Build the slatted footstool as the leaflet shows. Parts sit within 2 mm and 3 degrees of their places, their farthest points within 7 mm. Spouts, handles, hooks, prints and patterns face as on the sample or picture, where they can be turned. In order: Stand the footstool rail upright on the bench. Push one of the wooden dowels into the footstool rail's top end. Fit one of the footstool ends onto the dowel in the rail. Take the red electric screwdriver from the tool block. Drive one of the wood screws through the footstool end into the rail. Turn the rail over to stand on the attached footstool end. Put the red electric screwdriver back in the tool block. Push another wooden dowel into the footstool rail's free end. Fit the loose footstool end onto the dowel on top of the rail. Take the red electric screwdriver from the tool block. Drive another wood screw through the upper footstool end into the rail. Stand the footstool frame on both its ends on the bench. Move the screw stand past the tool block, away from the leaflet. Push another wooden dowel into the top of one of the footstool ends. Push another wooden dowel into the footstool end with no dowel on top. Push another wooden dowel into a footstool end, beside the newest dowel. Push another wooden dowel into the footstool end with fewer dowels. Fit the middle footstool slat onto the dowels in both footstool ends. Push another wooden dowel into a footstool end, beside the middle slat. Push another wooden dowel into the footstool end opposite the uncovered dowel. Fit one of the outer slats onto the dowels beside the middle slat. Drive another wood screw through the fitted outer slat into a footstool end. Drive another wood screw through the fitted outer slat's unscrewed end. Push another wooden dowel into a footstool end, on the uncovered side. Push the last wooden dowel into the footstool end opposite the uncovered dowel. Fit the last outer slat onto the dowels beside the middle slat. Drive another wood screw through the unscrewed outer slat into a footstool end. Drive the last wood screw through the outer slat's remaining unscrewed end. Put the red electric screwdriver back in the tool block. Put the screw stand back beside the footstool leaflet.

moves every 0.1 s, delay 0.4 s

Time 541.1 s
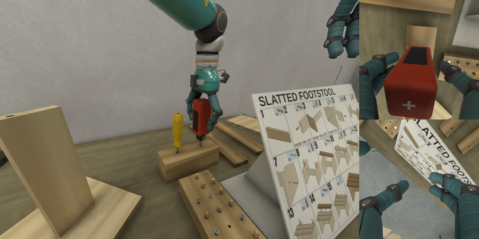C522 R562491300500600500530500595031t500476645i512524647m488523647e620462261 L517535339500600508546507411061t500540645i512461647m488461647e465457284 E500522

R458512478499488501500t500516494i500487496m500488496e475498520 L500465500
R467526483500488501500t500504499i500496499m500496499 L501467500
R478539488500488501500t500497502i500502501m500502501 L500475500
R486547491499489500500 L500487500
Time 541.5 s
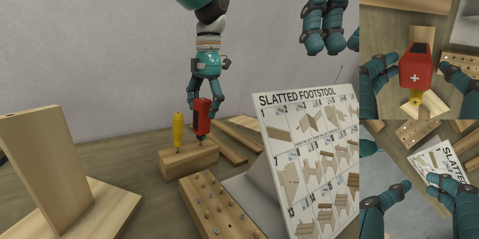C522 R543491289501600501514499599021t500480645i512518647m488518647e614451265 L517524339500600508546507411061t500540645i512461647m488461647e465452284 E500522

R489548494500489500500
R490550495500489501500
R491549495500490501500t500499500
R491550494500489500500
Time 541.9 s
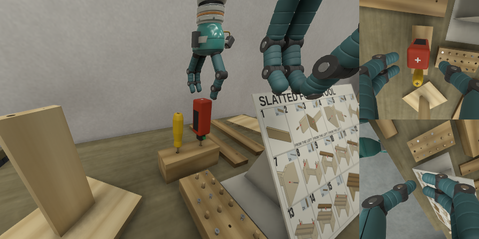C522 R530504282500600500496500600012t500485644i512514646m488514646e605455273 L517512339501600508546507412061t500540645i512461647m488461647e465445282 E500522

R491549495500489500500
R491549495500490500500 L500500500
R491548495501490500500
R492541495501491500500
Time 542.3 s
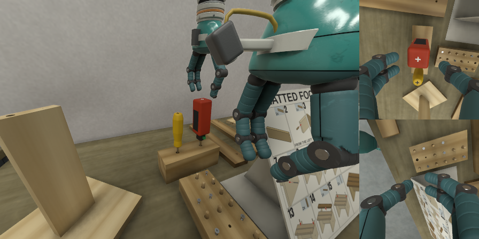C522 R526526280500600500480500598017t500482646i512517646m488517646e602468276 L517512339500600508546507411061t500540645i512461647m488461647e465445282 E500522

R494529497500493501500
R497515498
R500505499
hold
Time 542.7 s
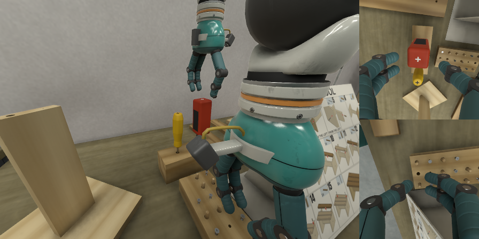C522 R522547277501600500465500594018t500482646i512517646m488517646e597482278 L517512339500600508546507411061t500540645i512461647m488461647e465445282 E500522

hold
hold
hold
hold
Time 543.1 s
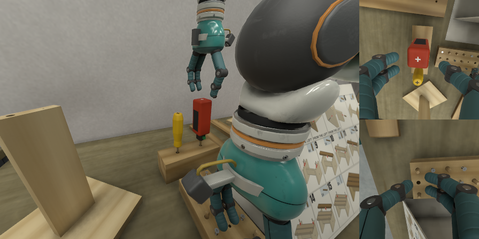C522 R521553277500600500461500592018t500482646i512517646m488517646e596487277 L517512339500600508546507411061t500540645i512461647m488461647e465445282 E500522

R500499501
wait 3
R499505498
R498511496
R498515496500500499500
R499515497
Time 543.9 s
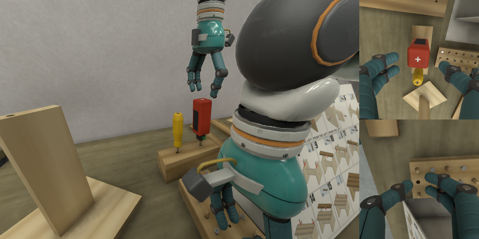C522 R521553277500600500461500592018t500482646i512517646m488517646e596487277 L517512339500600508546507411061t500540645i512461647m488461647e465445282 E500522

R500513499
R500510499
R500508500
R500506500
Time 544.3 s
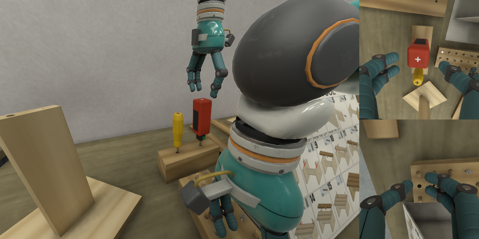C522 R520557276500600500461500592018t500482646i512517646m488517646e595490277 L517512339500600508546507411061t500540645i512461647m488461647e465445282 E500522

hold
R500501500
hold
hold
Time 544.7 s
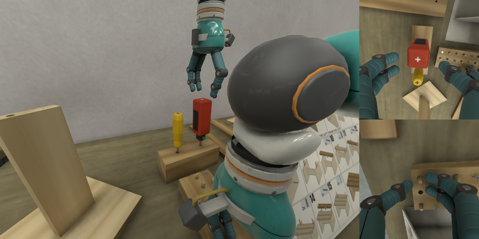C522 R520561275501600500461500592018t500482646i512517646m488517646e594492277 L517512339500600508546507411061t500540645i512461647m488461647e465445282 E500522

Rt500505500i500496500m500495500
R500500501500500501500
Rt500505500
Rt500505500i500496500m500495500
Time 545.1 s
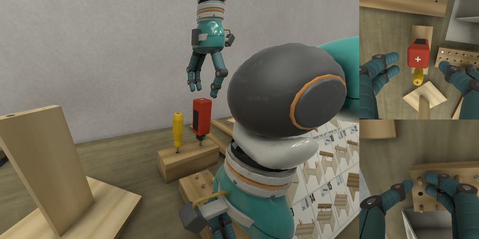C522 R520562275500600500461500592017t500482646i512516646m488517646e594493276 L517512339500600508546507411061t500540645i512461647m488461647e465445282 E500522

Rt500505500i500496500m500495500
Rt500501500i500496500
Rt500500499i500496500m500495500
Ri500496500m500495500
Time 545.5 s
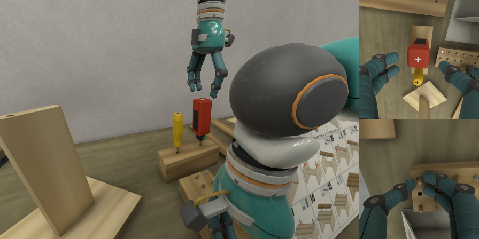C522 R520562276500600500461500592009t500486646i512513646m488513646e595493276 L517512339500600508546507411061t500540645i512461647m488461647e465445282 E500522

Ri500496500
Rt500502500i500500499m500500499
Rt500506498i500497498m500498498
Rt500507497i500497498m500497498
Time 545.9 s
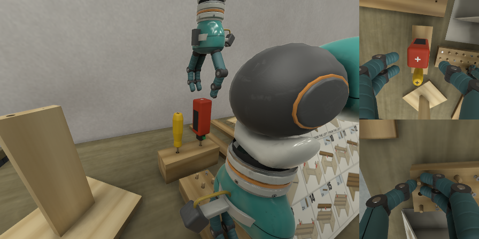C522 R520562276500600500461500592004t500488646i512509646m488508647e595493276 L517512339500600508546507411061t500540645i512461647m488461647e465445282 E500522

Rt500506498i500497499m500498499
Ri500496499m500498500
Rt500503499
Ri500495498
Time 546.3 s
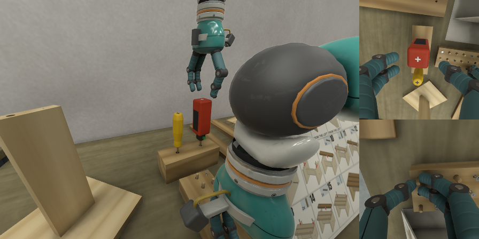C522 R520562276500600500461500592001t500488646i512507646m488505646e595493276 L517512339500600508546507411061t500540645i512461647m488461647e465445282 E500522

hold
Ri500494498
hold
hold
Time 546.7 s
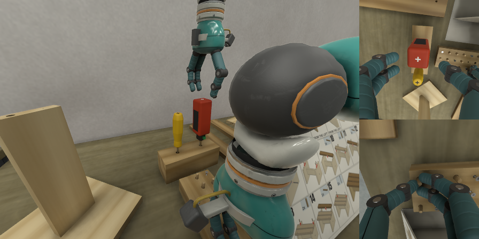C522 R520562276500600500461500592000t500491645i512508646m488502645e595493276 L517512339500600508546507411061t500540645i512461647m488461647e465445282 E500522

hold
hold
hold
hold
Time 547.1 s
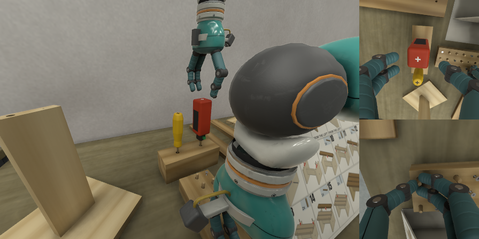C522 R520562276500600500461500592000t500490645i512507646m488502645e595493276 L517512339500600508546507411061t500540645i512461647m488461647e465445282 E500522

hold
Rt500502500i500497499
Rt500501500i500499500
Rt500499500i500501500m500502500
Rt500497500i500503500m500503500
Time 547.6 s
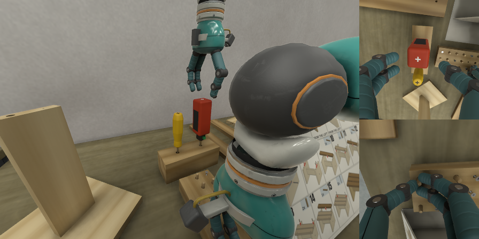C522 R520562276500600500461500592000t500490645i512507646m488502645e595493276 L517512339500600508546507411061t500540645i512461647m488461647e465445282 E500522

Rt500496499i500504499m500505500
Rt500492500i500508500m500511501
Rt500494500i500508500m500512501
hold
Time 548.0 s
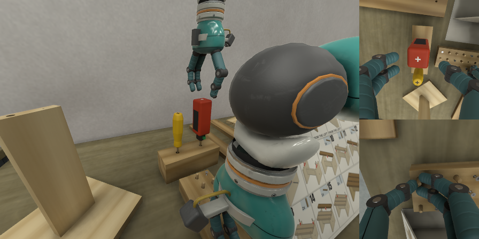C522 R520562276500600500461500592000t500489645i512508647m488503645e595493276 L517512339500600508546507411061t500540645i512461647m488461647e465445282 E500522

hold
hold
Rm500502500
hold
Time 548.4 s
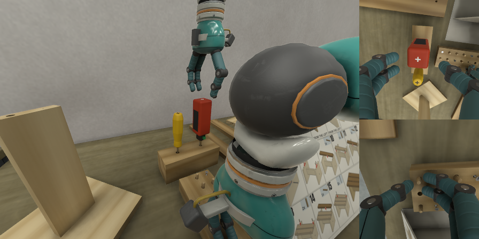C522 R520562276500600500461500592015t500482645i512515646m488513646e595493276 L517512339500600508546507411061t500540645i512461647m488461647e465445282 E500522

hold
R499500500t500504500i500496500m500496500
R498500500
Ri500496500
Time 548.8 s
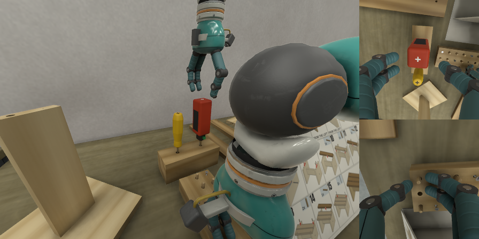C522 R520562276500600500461500592018t500482645i512517646m488517646e595493276 L517512339500600508546507411061t500540645i512461647m488461647e465445282 E500522

Rt500504500i500496500m500496500
Rt500504500i500496500m500496500
Rt500504500i500496500
Rt500504500i500496500m500496500
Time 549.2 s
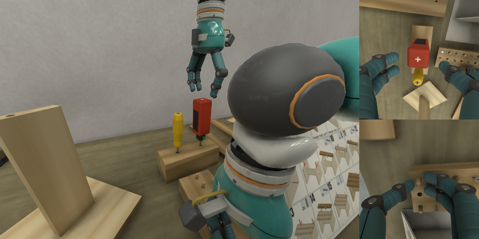C522 R520562276500600500461500592014t500484645i512515646m488515646e595493276 L517512339500600508546507411061t500540645i512461647m488461647e465445282 E500522

Rt500504500i500496500m500496500
Rt500504500i500495500m500496500
Rt500499500i500501500m500496500
Rt500502499i500498499m500499500
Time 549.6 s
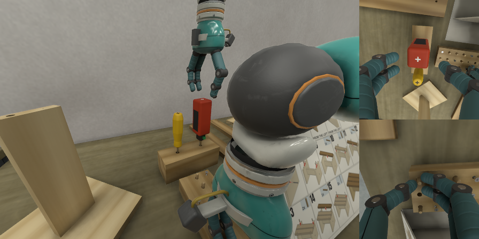C522 R520562276500600500461500592004t500489645i512510646m488510646e594493276 L517512339500600508546507411061t500540645i512461647m488461647e465445282 E500522

Rt500507496i500494497m500497498
Rt500512495i500491496m500494497
Rt500508496i500493497m500496498
Rt500507497i500493497
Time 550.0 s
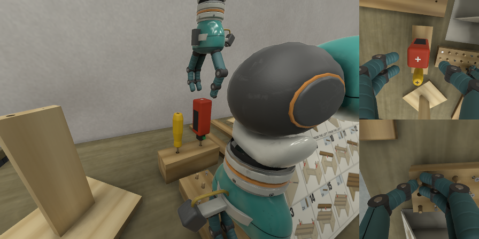C522 R520562276500600500461500592001t500490646i512509647m488506646e595493276 L517512339500600508546507411061t500540645i512461647m488461647e465445282 E500522

hold
Rt500503499i500495499m500502501
L499499500
Ri500495498 L490496496
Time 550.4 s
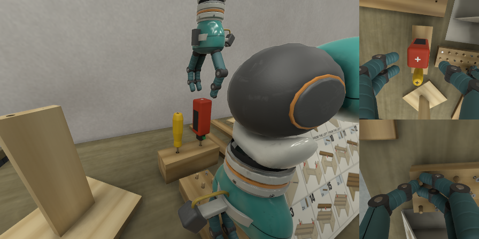C522 R520562275500600500461500592000t500493644i512509646m488503644e595493276 L517512339500600508546507411061t500540645i512461647m488461647e465445282 E500522

R500500500t500504498 L479493490
L467489484e461470497
L459487480
L456484478
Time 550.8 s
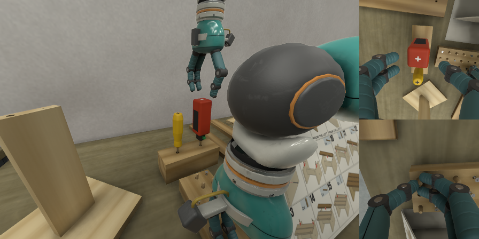C522 R520562276500600500461500592000t500492645i512508647m488504645e594493276 L516511339500600508546507411061t500540645i512461647m488461647e464445282 E500522

L456486478
L456485479499500501500
R500499500 L456485478
R500496500 L456486478e458483480
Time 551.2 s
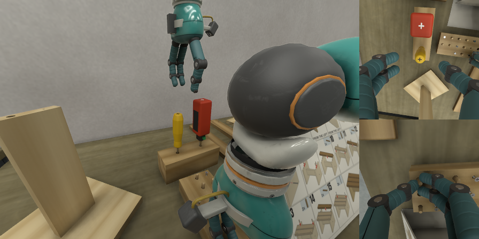C522 R520562276500600500461500592000t500492645i512508646m488504645e595493276 L502506331501600508546507411061t500540645i512461647m488461647e448433281 E500522

R500491500 L456488478e460485478
R499485500 L456491477
R498479500500501499500 L455494477
R490471502501503499500 L454496477
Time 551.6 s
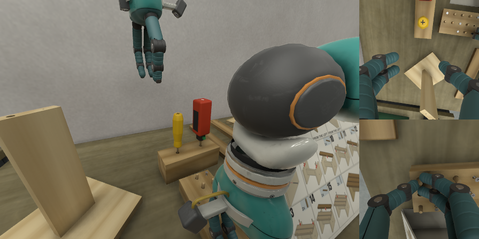C522 R520562275500600500461500592000t500492645i512509646m488504645e595493276 L483500322500600508546507411061t500540645i512461647m488461647e428424274 E500522

R480468503501506500500 L454499478
R469467505501509500500 L454500477e462503470
R462468506501511500500 L454500478e462505468
R459469506501511501500 L455499478e464509467
